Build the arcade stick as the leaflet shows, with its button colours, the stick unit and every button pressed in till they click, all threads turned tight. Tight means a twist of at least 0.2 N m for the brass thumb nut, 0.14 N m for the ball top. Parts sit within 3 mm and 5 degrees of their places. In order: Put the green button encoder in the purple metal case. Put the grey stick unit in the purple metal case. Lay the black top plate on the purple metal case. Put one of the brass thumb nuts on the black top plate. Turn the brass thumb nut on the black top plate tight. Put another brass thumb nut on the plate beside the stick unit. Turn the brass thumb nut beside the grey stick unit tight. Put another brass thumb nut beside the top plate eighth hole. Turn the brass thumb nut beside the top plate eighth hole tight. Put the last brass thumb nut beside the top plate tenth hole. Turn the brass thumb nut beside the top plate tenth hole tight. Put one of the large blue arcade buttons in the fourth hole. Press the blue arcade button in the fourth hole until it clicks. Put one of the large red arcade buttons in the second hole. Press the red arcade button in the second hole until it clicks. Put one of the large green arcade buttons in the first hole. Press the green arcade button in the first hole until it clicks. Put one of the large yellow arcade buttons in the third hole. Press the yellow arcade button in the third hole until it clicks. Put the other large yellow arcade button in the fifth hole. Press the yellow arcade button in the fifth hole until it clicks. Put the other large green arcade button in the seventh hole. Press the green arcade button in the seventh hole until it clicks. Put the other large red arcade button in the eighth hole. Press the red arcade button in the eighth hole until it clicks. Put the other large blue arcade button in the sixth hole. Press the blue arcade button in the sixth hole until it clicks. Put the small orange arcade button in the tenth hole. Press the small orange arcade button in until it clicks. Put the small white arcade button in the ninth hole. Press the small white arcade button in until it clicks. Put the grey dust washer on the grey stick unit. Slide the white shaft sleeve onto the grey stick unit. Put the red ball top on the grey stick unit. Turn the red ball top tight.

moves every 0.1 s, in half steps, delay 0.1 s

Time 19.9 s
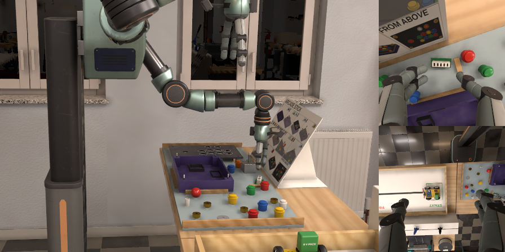C513 R528527550500600500488500599126t500425646i512574647m488574647e470497503 L568638698500600500475500403055t500537646i512465647m488465647e489575694

L501512506
hold
hold
hold
hold
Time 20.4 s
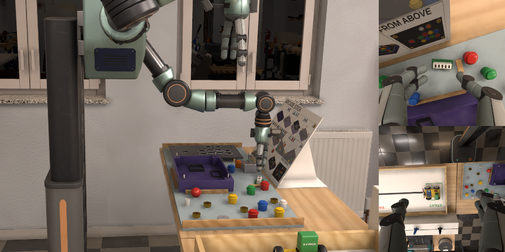C513 R528527550500600500488500599126t500425646i512574647m488574647e470497503 L569640699500600500477500403055t500537646i512465647m488465647e489574695

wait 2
L498528501
L498554501
L496556502
L499538503
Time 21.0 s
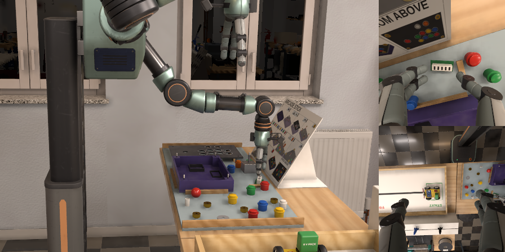C513 R528527550500600500488500599126t500425646i512574647m488574647e470497503 L569646699499600500477500403055t500537646i512465647m488465647e490574696

L498520501
L498506501
L500498509501500497500
L500496516
